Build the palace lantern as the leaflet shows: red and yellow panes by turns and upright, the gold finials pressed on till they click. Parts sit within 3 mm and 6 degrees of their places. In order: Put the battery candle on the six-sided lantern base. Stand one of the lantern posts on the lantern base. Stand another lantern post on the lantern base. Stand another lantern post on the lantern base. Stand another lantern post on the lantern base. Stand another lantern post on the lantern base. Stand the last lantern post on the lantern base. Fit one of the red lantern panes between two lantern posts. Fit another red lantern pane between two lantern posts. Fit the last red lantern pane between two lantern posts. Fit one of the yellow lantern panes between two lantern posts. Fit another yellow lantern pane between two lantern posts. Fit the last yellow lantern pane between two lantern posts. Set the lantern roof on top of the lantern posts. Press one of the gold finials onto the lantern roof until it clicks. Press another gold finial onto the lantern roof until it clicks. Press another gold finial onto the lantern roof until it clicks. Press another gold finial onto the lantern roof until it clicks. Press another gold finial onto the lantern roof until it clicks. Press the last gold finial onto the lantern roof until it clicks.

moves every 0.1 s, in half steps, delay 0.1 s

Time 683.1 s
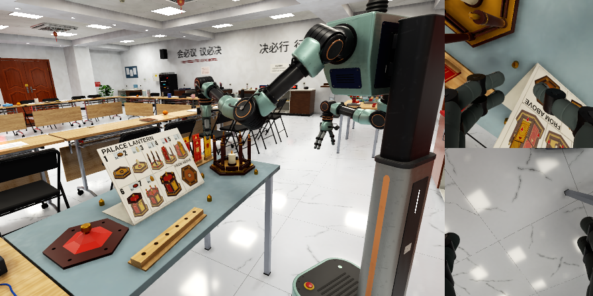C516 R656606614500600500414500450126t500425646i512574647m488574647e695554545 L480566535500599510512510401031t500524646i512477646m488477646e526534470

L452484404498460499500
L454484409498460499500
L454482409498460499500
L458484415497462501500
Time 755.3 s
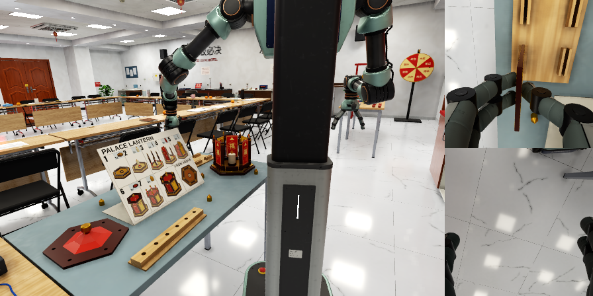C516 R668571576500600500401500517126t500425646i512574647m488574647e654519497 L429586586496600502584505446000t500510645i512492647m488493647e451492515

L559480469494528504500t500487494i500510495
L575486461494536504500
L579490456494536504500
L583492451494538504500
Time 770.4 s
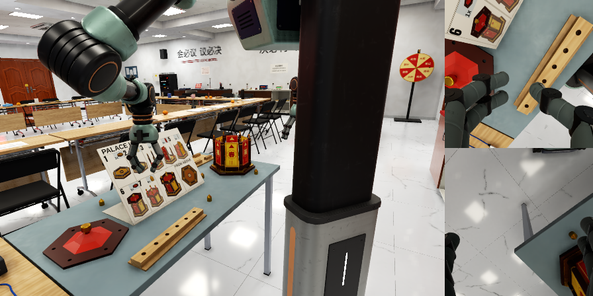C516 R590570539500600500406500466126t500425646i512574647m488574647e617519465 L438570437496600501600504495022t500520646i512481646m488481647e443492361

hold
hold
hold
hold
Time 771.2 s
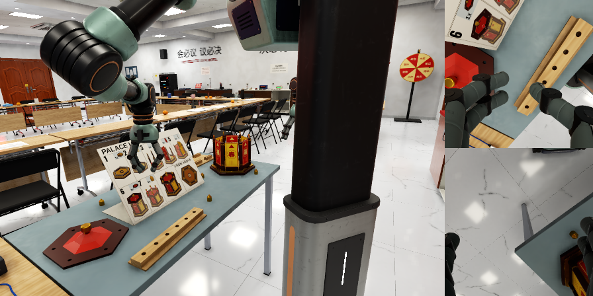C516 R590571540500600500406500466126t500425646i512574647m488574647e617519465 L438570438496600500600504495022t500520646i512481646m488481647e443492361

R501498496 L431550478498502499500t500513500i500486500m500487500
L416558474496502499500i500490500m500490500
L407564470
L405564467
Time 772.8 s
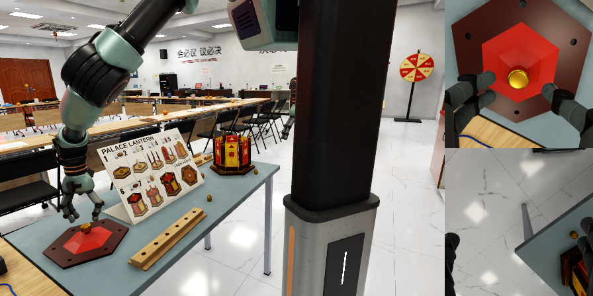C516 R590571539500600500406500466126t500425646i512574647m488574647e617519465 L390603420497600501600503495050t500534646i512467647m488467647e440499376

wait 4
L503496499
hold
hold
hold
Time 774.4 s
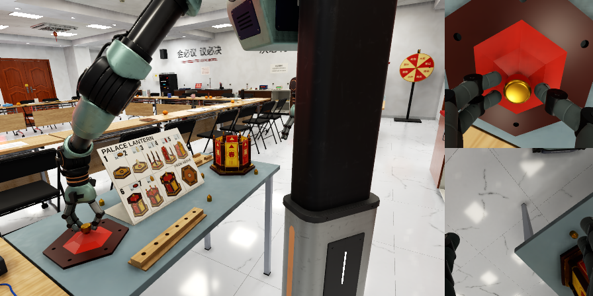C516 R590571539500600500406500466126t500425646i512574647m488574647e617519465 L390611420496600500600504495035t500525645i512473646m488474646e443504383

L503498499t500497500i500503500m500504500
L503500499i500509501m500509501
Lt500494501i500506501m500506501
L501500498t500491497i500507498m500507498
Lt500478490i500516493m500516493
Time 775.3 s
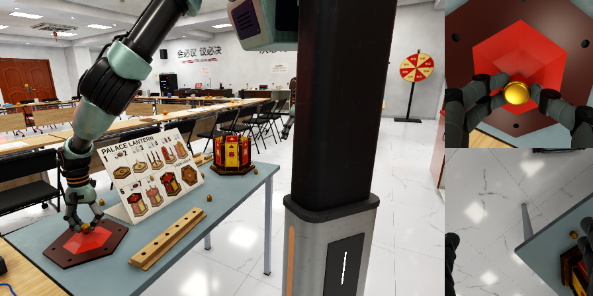C516 R590571539500600500406500466126t500425646i512574647m488574647e617519465 L390612420496600500600504495018t500518643i512482645m488482645e443504383

L503482499
L503470497500502500500
L508462486498508499500
L519460473494514498500
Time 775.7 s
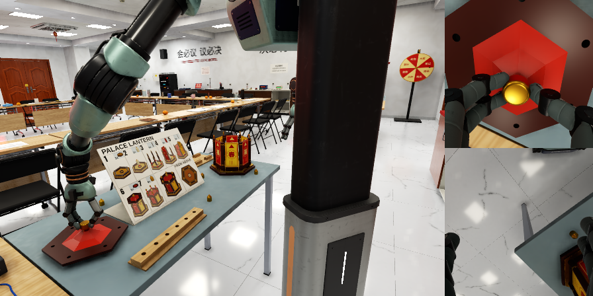C516 R590571540500600500406500466126t500425646i512574647m488574647e617519465 L390608420496600500600504494018t500517643i512482645m488482646e443503380

L530458460488524498500
L541460456486530497500
L552462460486534497500
L561462470487534495500
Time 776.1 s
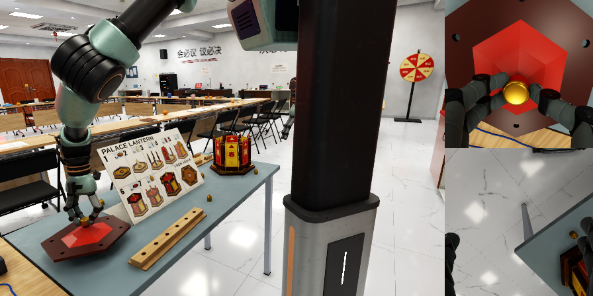C516 R590571539500600500406500466126t500425646i512574647m488574647e617519465 L397601412497600492597501476018t500517643i512482645m488482646e441496369

L568464486491536495500
L574464497494536493500
L579462507495538492500
L582460515495536492500
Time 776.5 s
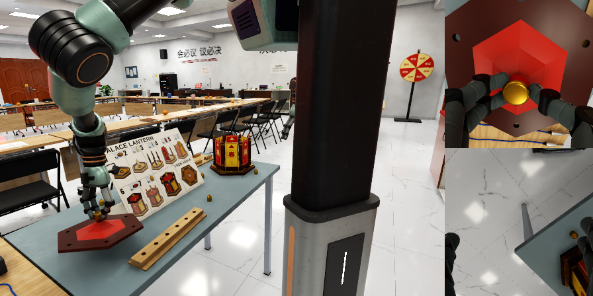C516 R590571539500600500406500466126t500425646i512574647m488574647e617519465 L411594409498599487588495452018t500517643i512482645m488482646e439488361

L577462523498534493500
L572464530502534494500
L569464548504534495500
L567464565506534496500
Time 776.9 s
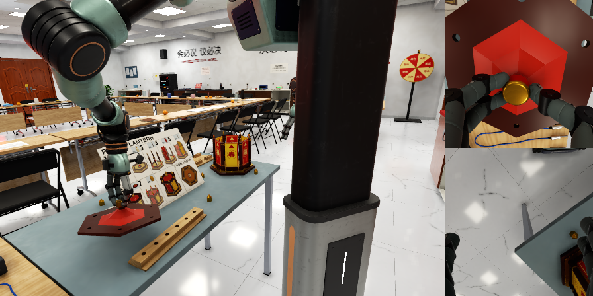C516 R590571539500600500406500466126t500425646i512574647m488574647e617519465 L426587415499599487573491432018t500517643i512482645m488482646e440485357

L562462578510534497500
L559460585511534498500
L552458591511534500500
L544460592509534499500
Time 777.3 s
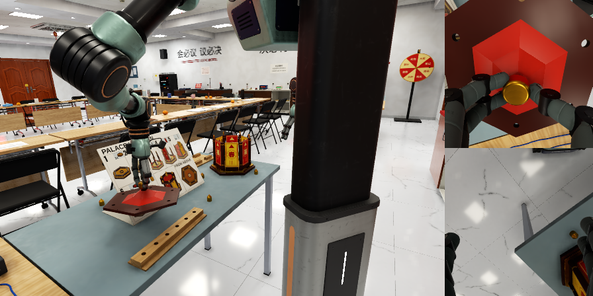C516 R590571539500600500406500466126t500425646i512574647m488574647e617519465 L438579432498600494554496416018t500517643i512482645m488482646e447495359

L542458596509534499500
L542458596509532499500
L542454596507532498500
L542454591505532498500
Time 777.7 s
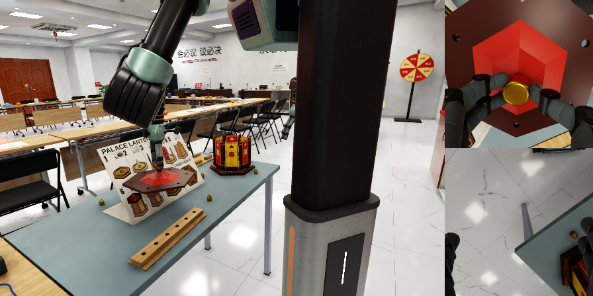C516 R590571539500600500406500466126t500425646i512574647m488574647e617519465 L446571452498600500533501406018t500517643i512482645m488482646e459510371

L541454589504532500500
L538456584504530500500
L530462565503524499500
L522470547503518499500
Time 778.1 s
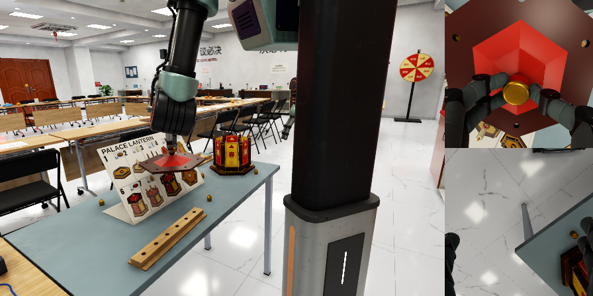C516 R590571540500600500406500466126t500425646i512574647m488574647e617519465 L454562470499600503511503401018t500517643i512482645m488482646e473520390

L512484520
hold
L499498497500500500500
L499498497
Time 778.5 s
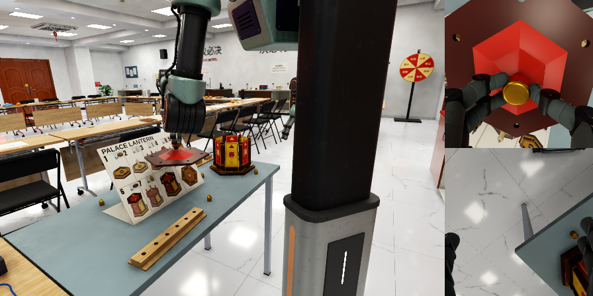C516 R590571540500600500406500466126t500425646i512574647m488574647e617519465 L456560474500600504506504400018t500517643i512482645m488482646e478522398

B500499500
B503493496
B507480489
B511465481
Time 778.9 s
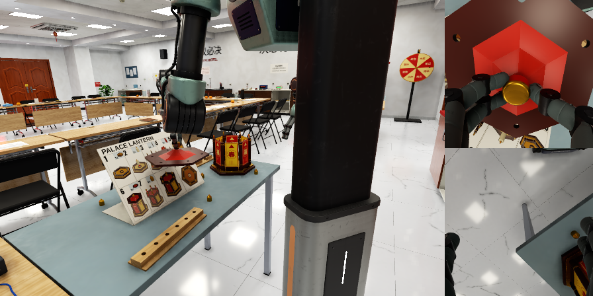C516 R592571540500600500406500466126t500425646i512574647m488574647e618519465 L456560476500600504505504400018t500517643i512482645m488482646e478522399

B515453474
B518444469
B519441468
B518441468
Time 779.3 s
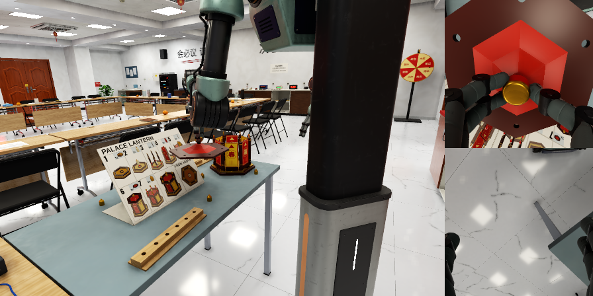C516 R619571550500600500404500474126t500425646i512574647m488574647e636519472 L480560496500600504497504400018t500517643i512482645m488482646e493522416

B517447471
B514456475
B511468481
B506481489
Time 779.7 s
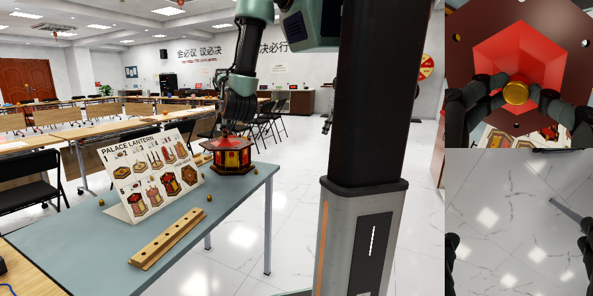C516 R649571557499600500402499482126t500425646i512574647m488574647e660519478 L506560515500600503489503401018t500517643i512482645m488482646e512522435

hold
hold
hold
hold
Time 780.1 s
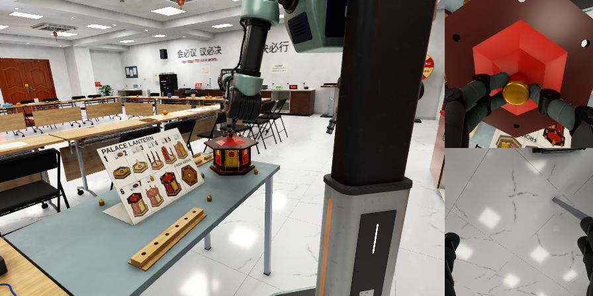C516 R652571558500600500402500483126t500425646i512574647m488574647e666519479 L508560517500600503488503401018t500517643i512482645m488482646e516522438

hold
hold
hold
hold
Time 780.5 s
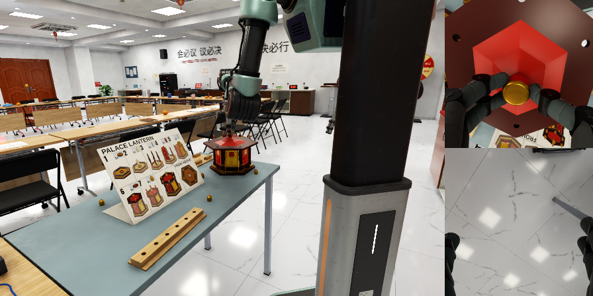C516 R652571558500600500402500483126t500425646i512574647m488574647e665519480 L509560517500600503488503401018t500517643i512482645m488482646e517522439

hold
hold
L498490521502498501500
L499484547504496501500
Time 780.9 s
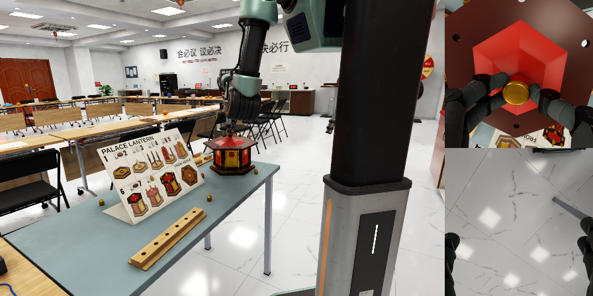C516 R652571558500600500402500483126t500425646i512574647m488574647e666519480 L508560517500600504488504401018t500517643i512482645m488482646e517522439

L499482579504494501500
L501486597503494499500
L504488607
L507490608501498498500
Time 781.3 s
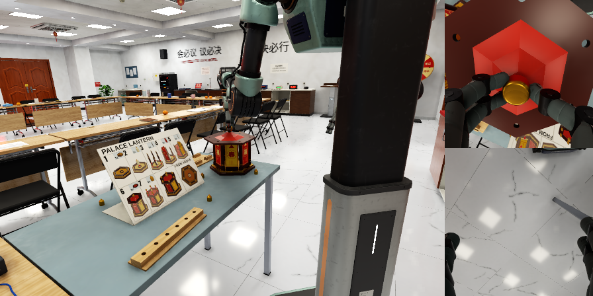C516 R652571558500600500402500483126t500425646i512574647m488574647e666519480 L508558535500600505492505400018t500517643i512482645m488482646e519521453

L508490606
L510490607500498500500
L511492603
L513494599502498501500
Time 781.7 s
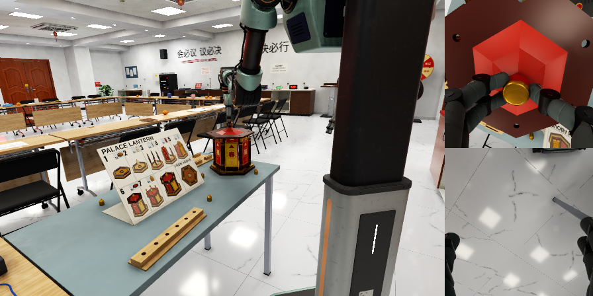C516 R652571558500600500402500483126t500425646i512574647m488574647e666519479 L509557557501600504493504400018t500517643i512482645m488482646e523515475

L509498581
L507502559
L503510531502500501500
L502514511
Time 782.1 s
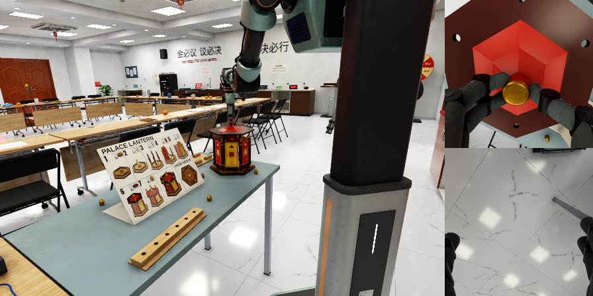C516 R652571558500600500402500483126t500425646i512574647m488574647e666519479 L511557573500600504494505400018t500517643i512482645m488482646e524505491

L500510500
hold
hold
hold
